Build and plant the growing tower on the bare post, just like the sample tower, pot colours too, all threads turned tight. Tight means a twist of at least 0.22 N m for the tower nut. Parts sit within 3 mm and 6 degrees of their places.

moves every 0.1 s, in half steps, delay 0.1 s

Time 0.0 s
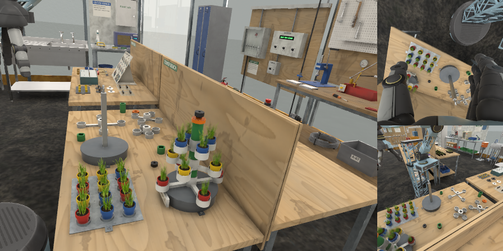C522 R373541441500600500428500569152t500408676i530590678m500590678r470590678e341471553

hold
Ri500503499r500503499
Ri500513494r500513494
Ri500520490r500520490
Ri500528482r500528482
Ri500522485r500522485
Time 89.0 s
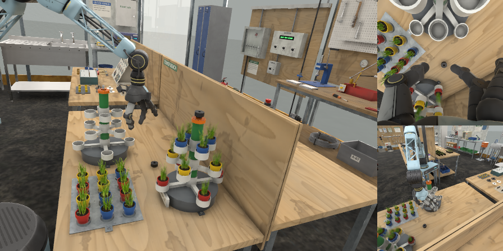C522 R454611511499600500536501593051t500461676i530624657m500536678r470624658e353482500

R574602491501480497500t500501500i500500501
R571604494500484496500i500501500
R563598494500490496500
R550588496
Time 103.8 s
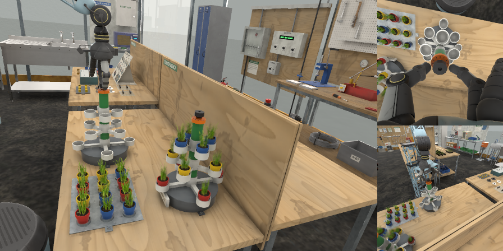C522 R411570526501600500439501579043t500466675i530624657m500532678r470624657e309455496

R501500502500412500500
R498498501500412500500
R500500500500430500500t500503500m500497500
R500500500500458500500t500506500m500494500
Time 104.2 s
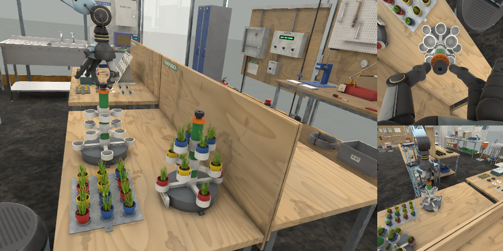C522 R411570526501600500404501527043t500466675i530624657m500532678r470624657e309456494

R500500500500482500500t500510500m500490500
R500500500500494500500t500502500m500497500
R500500500t500505498i500497502m500491497r500495504
Rt500510497i500494505m500483494r500493506
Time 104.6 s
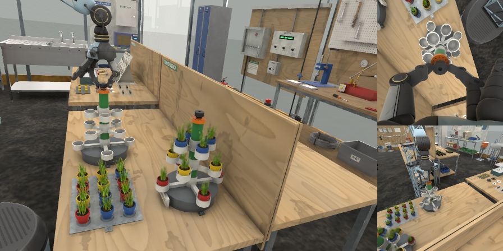C522 R411570526501600500401501514033t500471676i530624657m500527678r470624657e309456494

Rt500513496i500491508m500480493r500492506
R500500500500524500500t500513496i500492506m500479493r500492506
R500500500500558500500t500513496i500494504r500492506
R500498500500580500500i500495503m500479493r500492505
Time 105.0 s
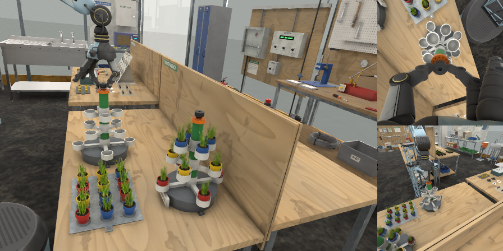C522 R411570526500600500402500520030t500472675i530614666m500526677r470616664e310456494

R500500500500586500500i500493504r500492505
R500500500500586500500i500492505r500492505
R500498500500586500500i500492505r500492505
R500500500500586500500i500493504r500492505
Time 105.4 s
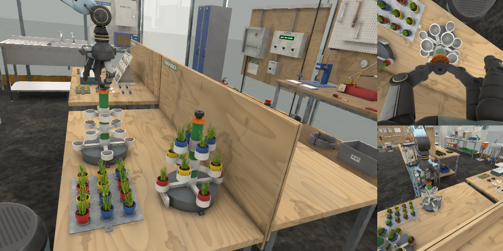C522 R411570526500600500431500572030t500472675i530606671m500525677r470607670e309455497

R500500500500586500500i500496502r500491504
R500500500500586500500
R500500500500586500500i500498501r500495502
R500500500500586500500
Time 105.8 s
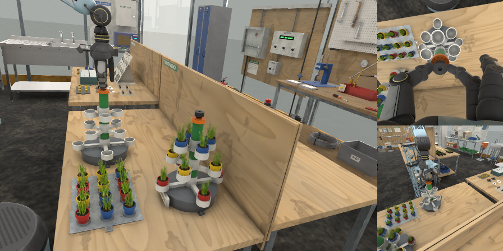C522 R411570526500600500488500599030t500472675i530600675m500525677r470596675e308455499

R500500500500586500500
R500500500500586500500
R500500500500586500500e501500502
R500500500500586500500
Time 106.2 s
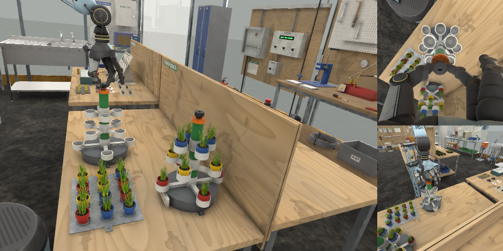C522 R411570526500600499556500583030t500472675i530598675m500525677r470595676e308455502

R500500500500586500500
R500500500500586500500
R500500500502586499500
R500500500502586499500
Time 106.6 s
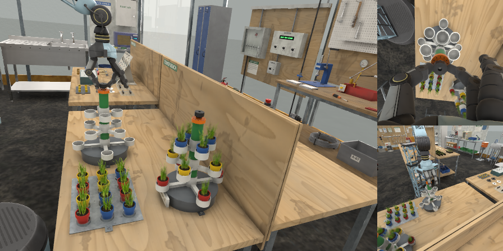C522 R411570526500600499591500541030t500472675i530598675m500525677r470594676e308455503

R500500500500586500500
R500500500501586502500
R500500500500586500500
R500500500500586500500
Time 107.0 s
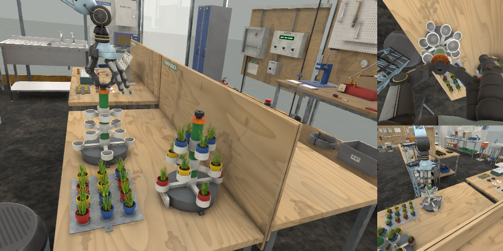C522 R411570526500600500598500478030t500472675i530598675m500525677r470594676e307455505

R500500500500586500500
R500500500500586500500
R500500500500586500500
R501500502500586500500
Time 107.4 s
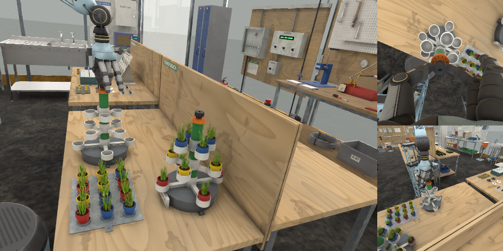C522 R411570526500600500559500419030t500472675i530598675m500525677r470594676e307455508

R500500500500586500500
R500500500500586500500
R501500502500586500500
R501500502500586500500e499500503
